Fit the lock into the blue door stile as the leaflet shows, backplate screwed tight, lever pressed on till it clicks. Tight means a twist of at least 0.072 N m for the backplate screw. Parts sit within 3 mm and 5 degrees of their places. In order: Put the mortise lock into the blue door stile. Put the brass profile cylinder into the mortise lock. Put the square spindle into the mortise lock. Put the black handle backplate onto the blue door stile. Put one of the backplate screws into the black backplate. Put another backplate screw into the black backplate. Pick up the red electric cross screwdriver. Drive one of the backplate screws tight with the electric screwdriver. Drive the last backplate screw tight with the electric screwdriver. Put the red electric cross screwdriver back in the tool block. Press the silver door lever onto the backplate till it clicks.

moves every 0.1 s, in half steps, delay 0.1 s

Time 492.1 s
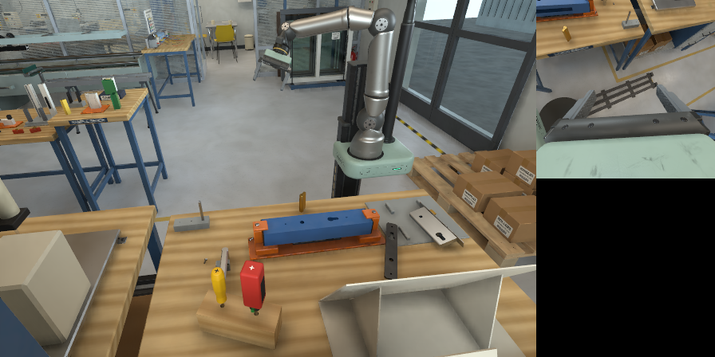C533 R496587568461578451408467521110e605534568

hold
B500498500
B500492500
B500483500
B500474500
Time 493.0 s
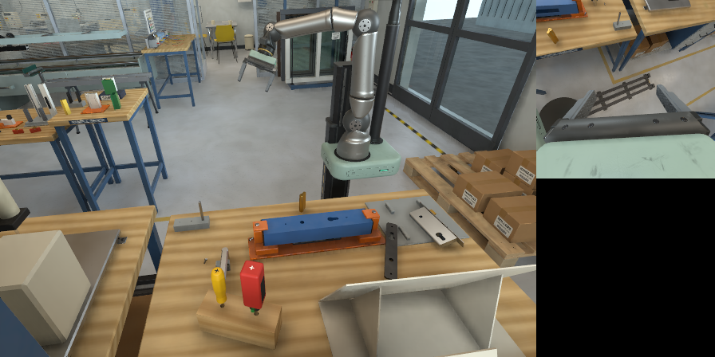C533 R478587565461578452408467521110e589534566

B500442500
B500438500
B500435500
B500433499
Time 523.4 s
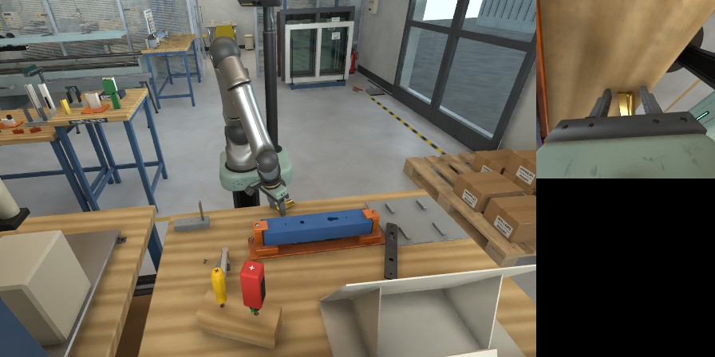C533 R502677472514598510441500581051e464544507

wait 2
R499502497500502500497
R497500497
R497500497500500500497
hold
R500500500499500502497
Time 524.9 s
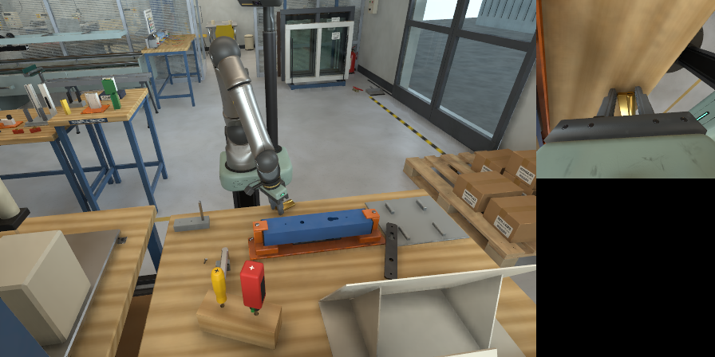C533 R502677472514599510441500581034e464544507

hold
R500500500500500500497
hold
R500500500500500500490
R500500500500500500490
R504494491500500500490
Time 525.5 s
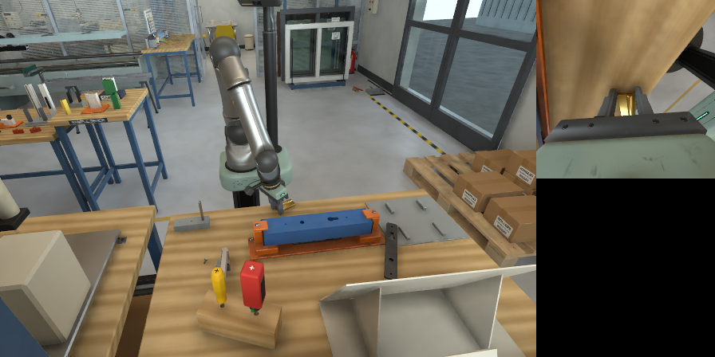C533 R502677472514599510441500581032e464544507

R508480478
R513464471499498502500
R516450468493492506500
R521444467485482516500
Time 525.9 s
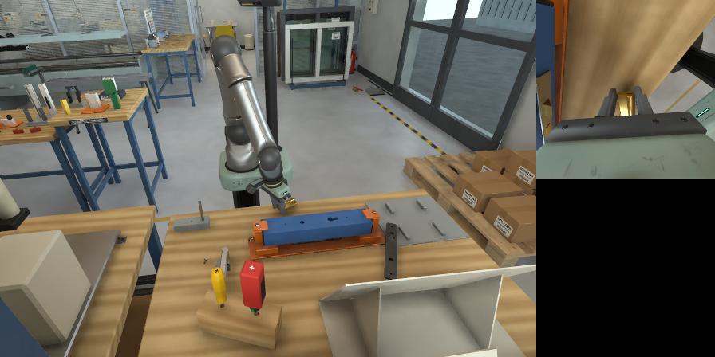C533 R504671467512599509440500580032e465543508

R527444468477472528500
R534446468468466533500
R536446467465464532500
R537448465462464528500
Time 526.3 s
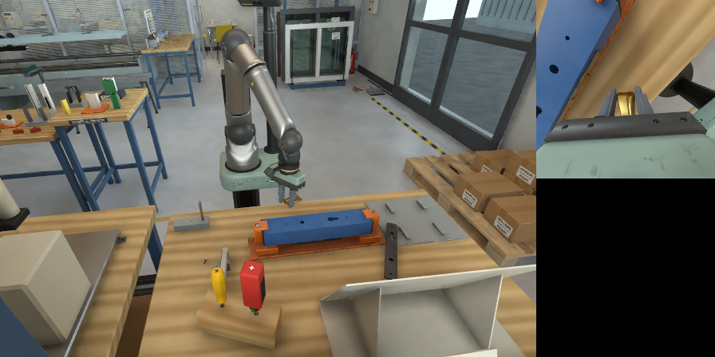C533 R510659459491599490423500564032e472540517

R539452464458462527500
R542454462457462524500
R544454463455462522500
R544456463453462517500
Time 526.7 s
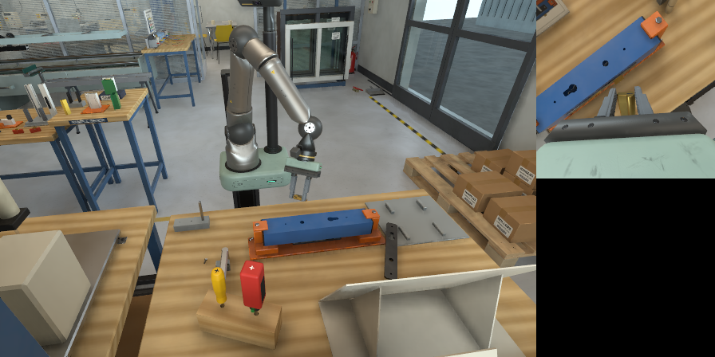C533 R519648451480587455408500540032e479539523

R548456464452462514500
R549458465452462510500
R549462465450460507500
R551464468450460502500
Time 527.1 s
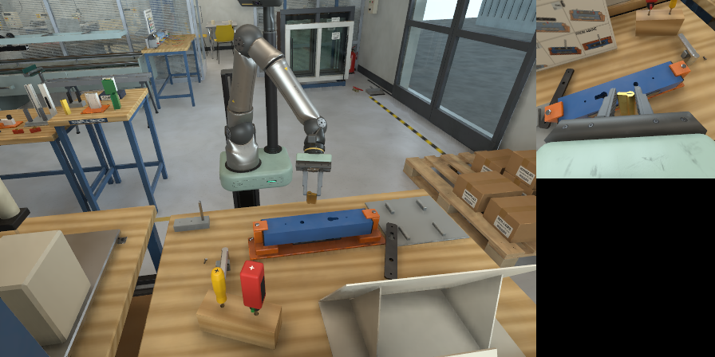C533 R530638443491562422401500512032e482538526

R552468468449460500500
R551480472452462497500
R547498477458466493500
R535516486469474492500
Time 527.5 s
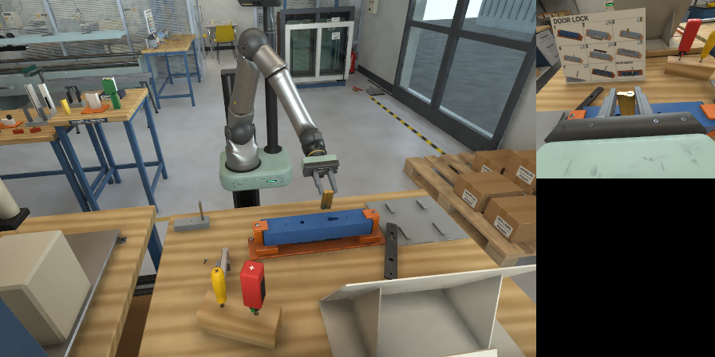C533 R542632436517529406402500483032e486541521

R520530493482484496500
R507528498
R500514500
hold
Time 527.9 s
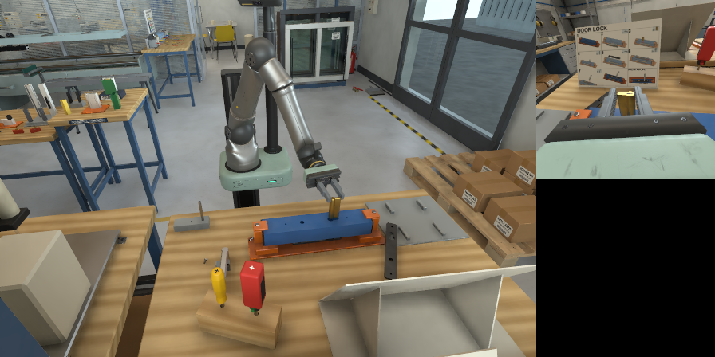C533 R546637434527518405404500473032e492547510

R498502499498500499500
hold
R500500500
hold
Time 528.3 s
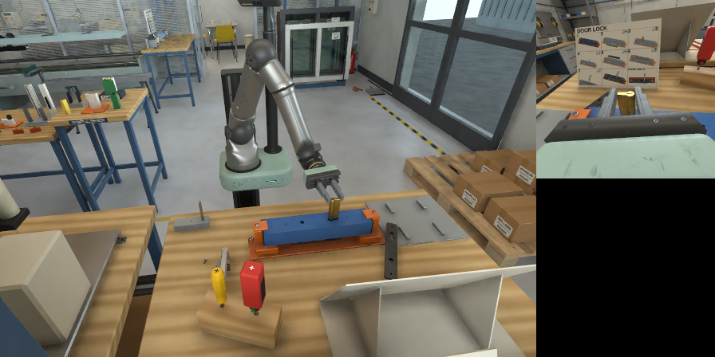C533 R545637434527517405404500473032e492547509

hold
R500504500502500501500
R500510500502498501500
R500514500502498501500
R500518500
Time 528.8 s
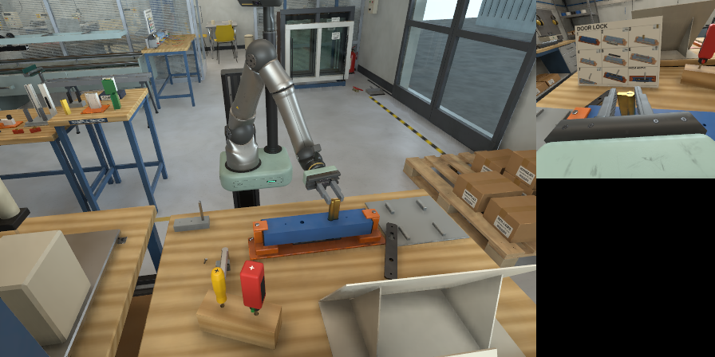C533 R545639434528518406404500472032e492547509

R500526500
R500538500
R500546500
R500550500
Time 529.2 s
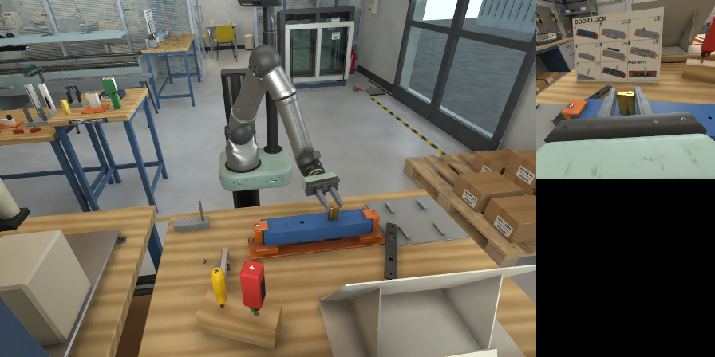C533 R545646434528519406404500472032e495551504

R500542500
R499530502
R499514502
hold
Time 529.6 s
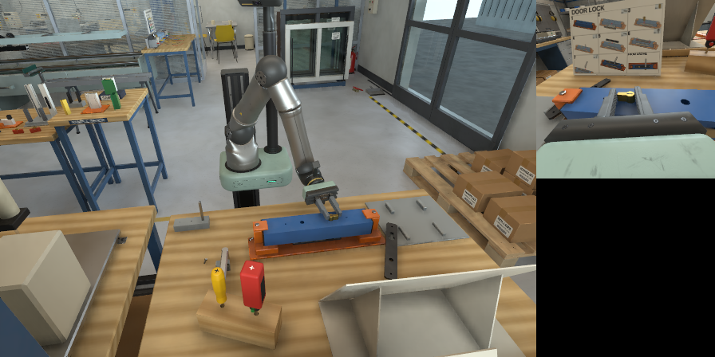C533 R545654434528519406404500472032e500557498

hold
hold
hold
R500500500500500500515
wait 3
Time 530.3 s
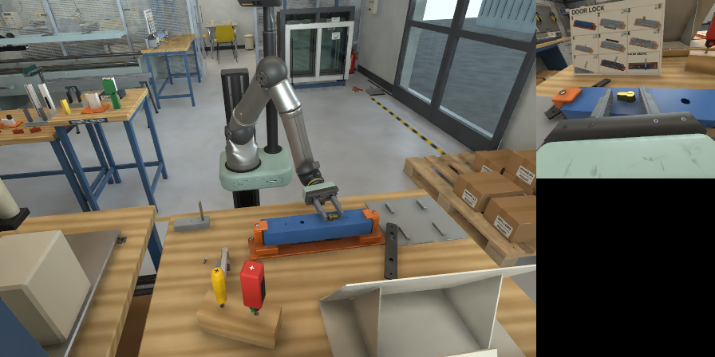C533 R546654435528518406404500472047e500558497

hold
R498478499
R494458500502504501500
R471456504506514502500
R446464507510526502500
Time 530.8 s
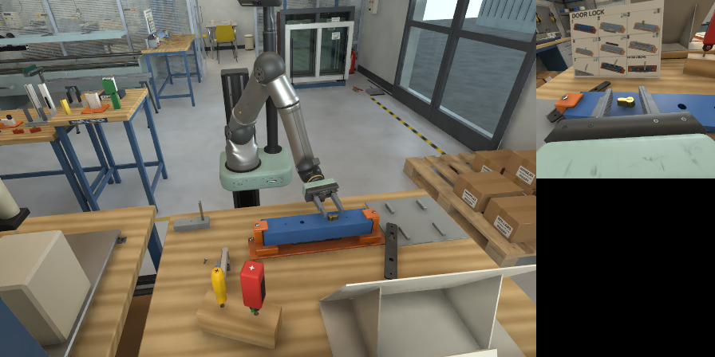C533 R545649434527519405404500473047e498554501

R421474511512538502500
R403484515515546501500
R395492518517550500500
R392494519518552498500
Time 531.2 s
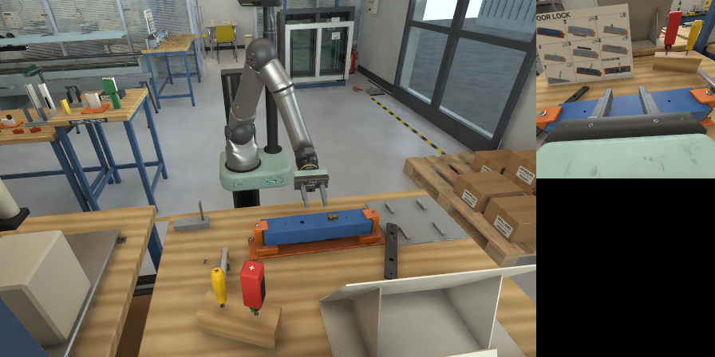C533 R528643437501528404400500499047e492546511

R392496519518554496500
R393498522518554496500
R395498523517554494500
R395498523515552493500
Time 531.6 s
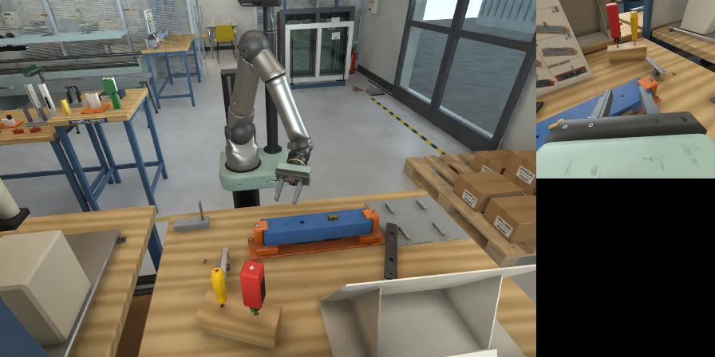C533 R505642442465541416408500538047e486542519

R395500524514552490500
R396500525515554489500
R400498527513552488500
R402500527511552487500
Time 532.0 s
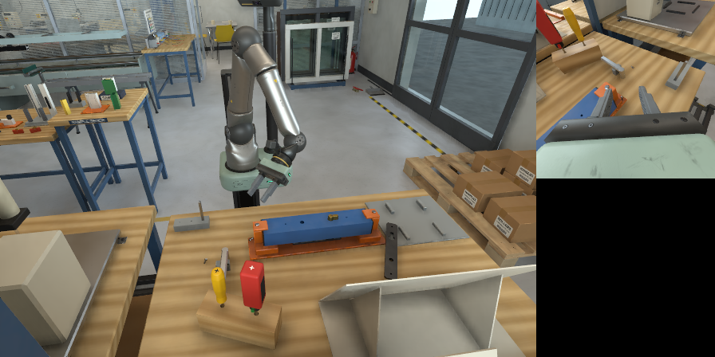C533 R481642447440553441430500571047e480539523

R402500527509552486500
R405500526508552486500
R412500524506548485500
R423502522505542487500
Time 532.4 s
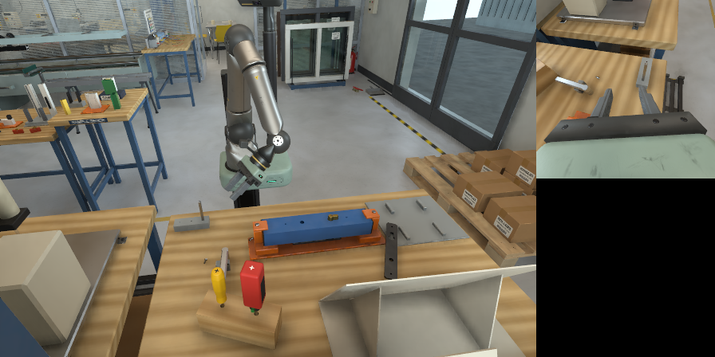C533 R460642453428564472463500593047e474538524

R443500515504530491500
R464500510502520494500
R483500506
R496500500500504500500
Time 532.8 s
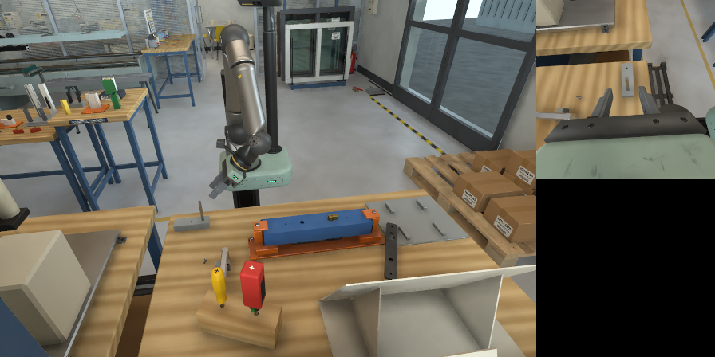C533 R447642457429570491487500599047e471538524

hold
R500500500500500500500
hold
hold
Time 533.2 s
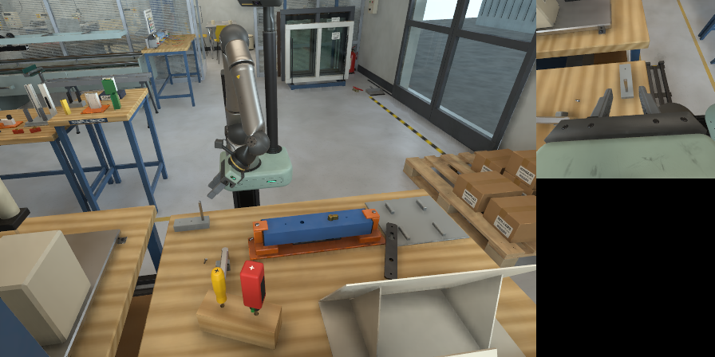C533 R446642457429570492489500599047e471538524

hold
R484516498500498500483
R469532497
R458542493499500497500
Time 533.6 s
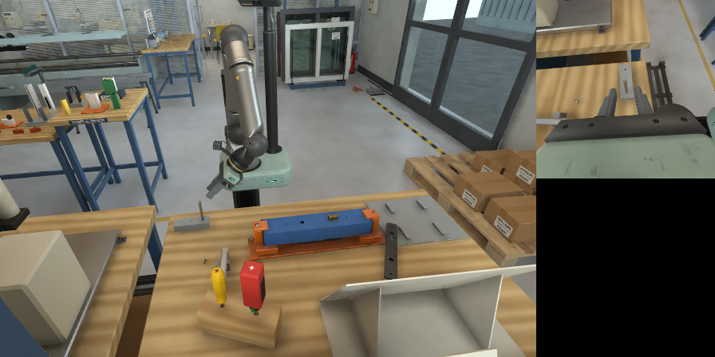C533 R443645457429570492488499599030e470538523

R455544494
R461538496
R474526496500498500500
R488512498
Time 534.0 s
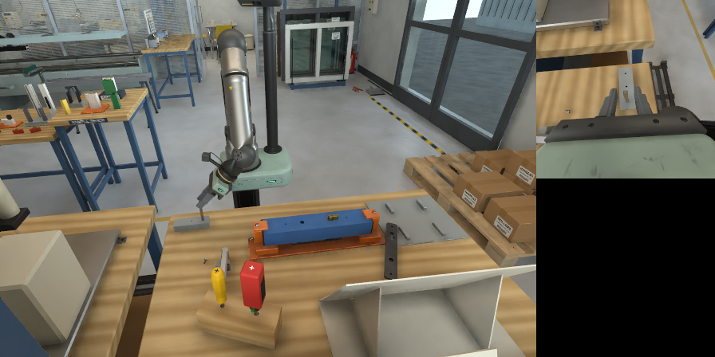C533 R435653456430571492488500599030e469540516

R496504500
hold
R500500500
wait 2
R500500500500500500470
hold
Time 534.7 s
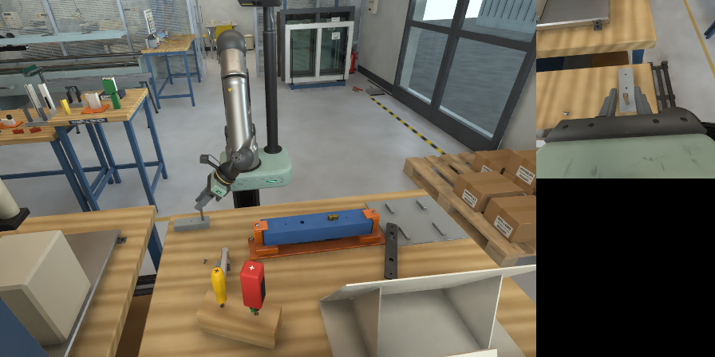C533 R434655455430571491487500599030e469541515

hold
hold
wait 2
R502478501
R507456498
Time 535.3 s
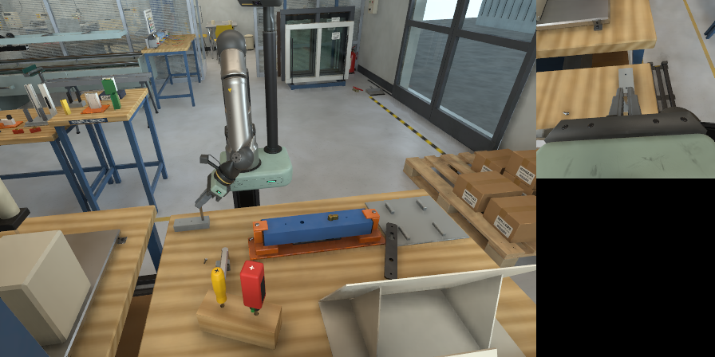C533 R434655455430571491487500599007e469541515

R528448493
R555450484
R583458478
R602468472
